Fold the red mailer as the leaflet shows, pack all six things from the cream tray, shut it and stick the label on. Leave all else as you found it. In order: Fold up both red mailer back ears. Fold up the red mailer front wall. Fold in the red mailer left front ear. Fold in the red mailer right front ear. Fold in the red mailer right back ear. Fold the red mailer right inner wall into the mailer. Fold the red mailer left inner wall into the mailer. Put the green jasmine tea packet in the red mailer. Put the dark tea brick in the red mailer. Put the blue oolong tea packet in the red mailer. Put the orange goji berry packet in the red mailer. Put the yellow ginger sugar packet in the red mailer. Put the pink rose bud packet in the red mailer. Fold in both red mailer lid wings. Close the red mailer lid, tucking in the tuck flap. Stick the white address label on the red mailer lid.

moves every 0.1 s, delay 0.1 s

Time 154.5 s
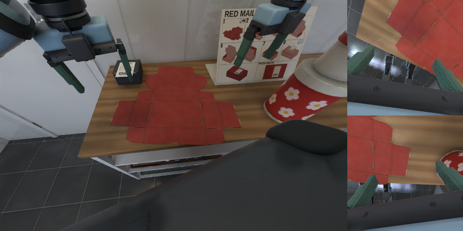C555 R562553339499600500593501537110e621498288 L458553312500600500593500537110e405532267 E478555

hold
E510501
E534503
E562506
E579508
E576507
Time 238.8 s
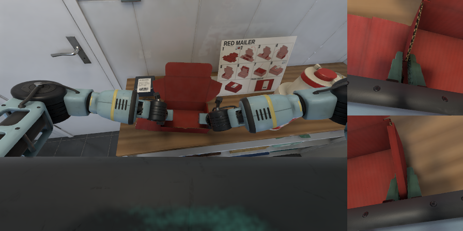C557 R545638336503584555600501493009e609554296 L488639337503589545600500494011e414565304 E500557

hold
hold
hold
hold
hold
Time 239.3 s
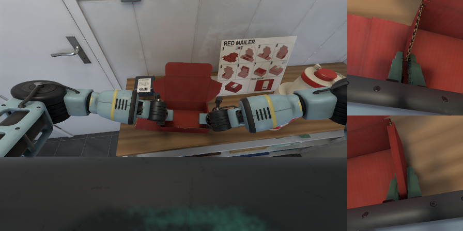C557 R545638336503584555600500493009e609554296 L488639337503589545600500494011e414565304 E500557

hold
hold
hold
hold
hold
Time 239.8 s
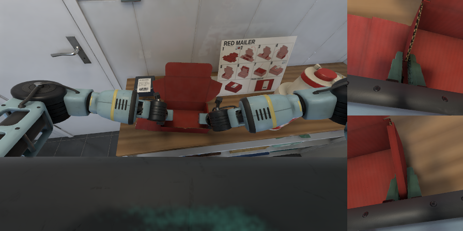C557 R545638336503584554600500493009e609554296 L488639337503589545600500494011e414565304 E500557

hold
hold
hold
L500500500
L499494500
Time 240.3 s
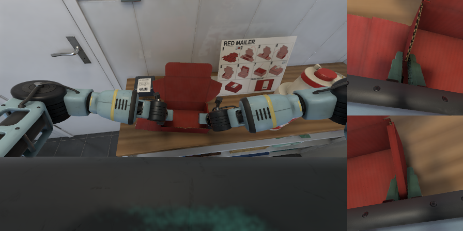C557 R545639336504584554600500493009e609554296 L488639337503589545600500494011e414565304 E500557

L500493501
hold
hold
L500501502500500500497
hold
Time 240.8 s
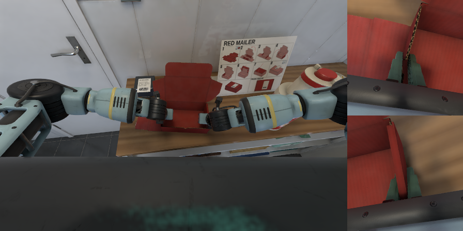C557 R545639336503584554600500493009e609554295 L488637336503590544600500494011e414564304 E500557

hold
hold
L500501502500500500497
hold
hold
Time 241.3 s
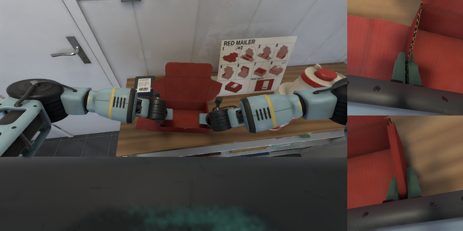C557 R545639336503584554600501493009e609554295 L488637336503590544600500494003e413564304 E500557

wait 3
L500502502
L500505502
L500507502
L500510502
L500513502
L499515501
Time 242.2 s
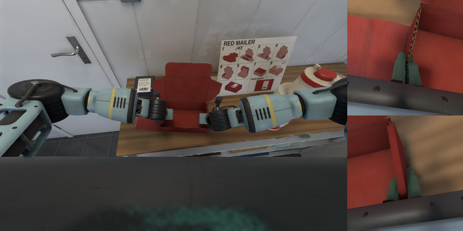C557 R545639336503584554600501493009e609554296 L488637337503589544600500494003e414564304 E500557

L499514500
L499514499
hold
L499510498
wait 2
L499507498499501501512
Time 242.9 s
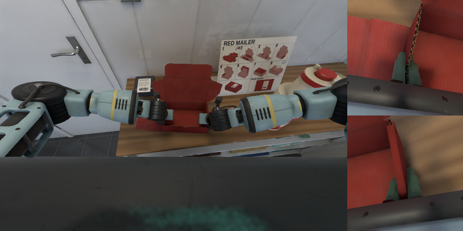C557 R545639336503584554600501493009e609554296 L488639337503589545600500494003e414566303 E500557

L499502497499501501519
L499490494498500500500e497490502
R502516502503499499490 L503474491497500499500
R502515501 L501457489496499500500
R502514501 L498450485495499500493e491471502
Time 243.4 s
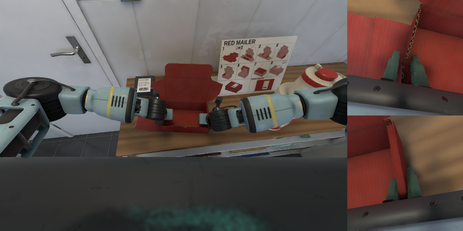C557 R545639335503584554600500494009e609554295 L488633334503590543600500494022e413561304 E500557

R502513501 L487457488496500500500
R502512501 L473471493497500501479
L456486500
L445498505498499500500e451492474
L444512509497500500500e454497471
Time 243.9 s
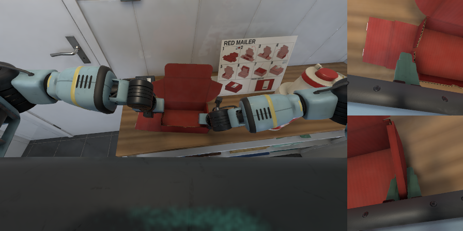C557 R545638335503584554600500494009e609554295 L476614329502592538600500494000e399550300 E500557

L449521513496500500500e464503473
L454526514495500501500e473507477
R502512501503500500500 L460528512495500501500e480508482
L472532508e489510489
L485533505
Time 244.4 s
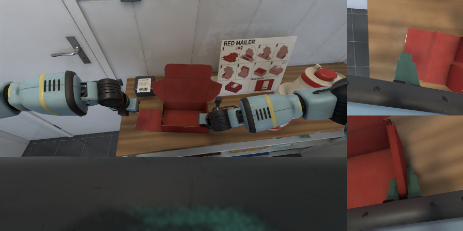C557 R545639335503584554600501494009e609554295 L448626335502595531600500495000e381553286 E500557

L495531502
L500526501
L502520501
L501515501
L501508501
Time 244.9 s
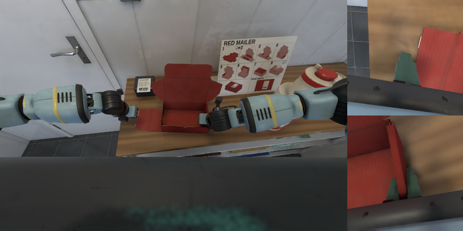C557 R545639335503584554600501494009e609554295 L446639336502595531600500494000e382558286 E500557

hold
hold
L506502500
L511501500
L515501500
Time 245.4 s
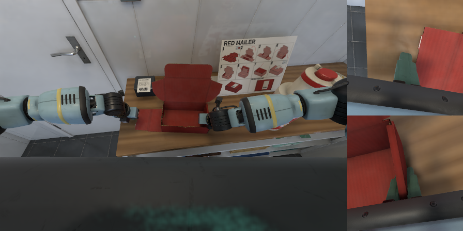C557 R545639335503584554600501494009e609554295 L447640336501595531600500495000e382559286 E500557

L513500500
L508500501
L506499501
L506494501e501494502
L507488501
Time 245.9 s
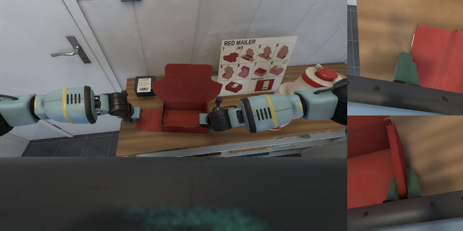C557 R545639335503584554600500494009e610554295 L450640336500595531600501495000e385560288 E500557

L509482500
L512479499
L515479500
L517482500
L520488500
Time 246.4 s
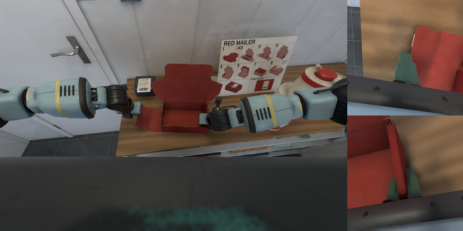C557 R545639335503584554600500494009e609554295 L454629336501595531600501495000e386555290 E500557

L522494499
L526495499e515498512
L527494499e517497513
L526487501e516494512
L524482501500500499520
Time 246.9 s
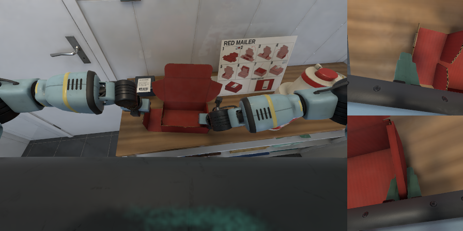C557 R545639335503584554600501494009e609554295 L466623335501595531600500495000e393553296 E500557

L522482501
L520484500500500500540
L518487500500500500526
L517491500500500500533
L518495501
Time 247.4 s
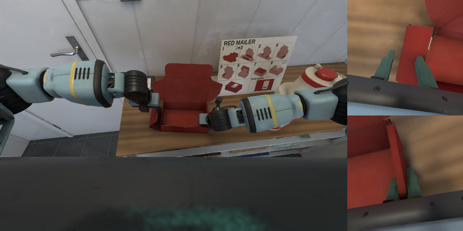C557 R545639335503584554600501494009e609554295 L475615334501595531600500495054e401550301 E500557

L520498501500500499528
L519503500
L518507500499500500519e517502507
L518511500e518503507
L518515500500500500496
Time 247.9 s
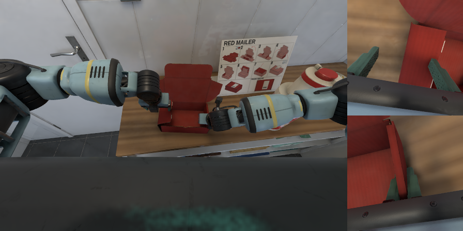C557 R545638335503584554600501494009e609554295 L485617334502595531600500495095e410551304 E500557

L515520500
L512523501500500500482
L509521502503501500500
L507518503506501500476
L506515505508500500500
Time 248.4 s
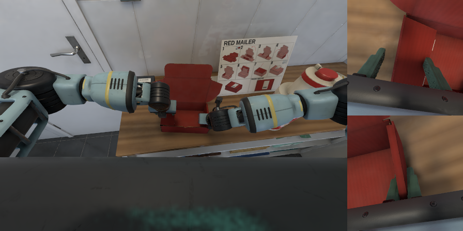C557 R545638335503584554600501494009e609554295 L491626334502594534600500495066e415556305 E500557

L504515506510500500471
L498517509514500500500
L495520508516501499500e498513496
L498516505511501499500
hold
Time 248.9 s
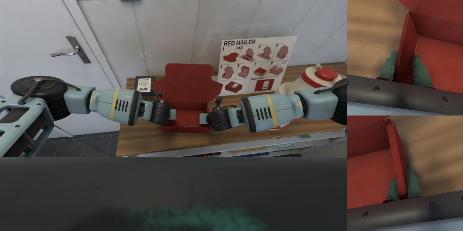C557 R545639335503584554600500493009e609554295 L491634337503583556600500494030e416563304 E500557

L499503502
hold
hold
L497503502500499500491
L494503502500499500490
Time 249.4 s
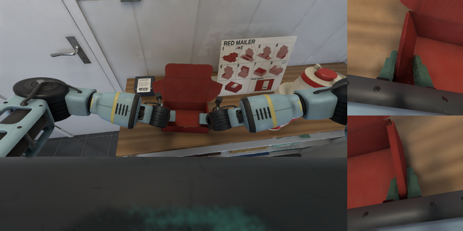C557 R545639335503584553600500493009e609554295 L491634337504583556600499494030e416563304 E500557

L492503502499500501483
L493504502499500501500
hold
L496503502
L497503502499500501493
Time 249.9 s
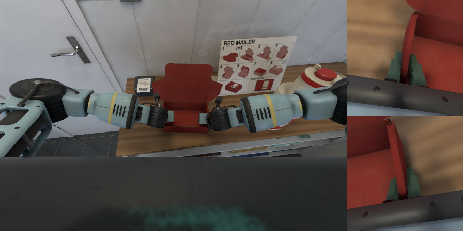C557 R545639335503584554600500493009e609554295 L489635337504583556600499494014e414564304 E500557

hold
hold
L498502502500499501495
L499502502500499501495
L499502502
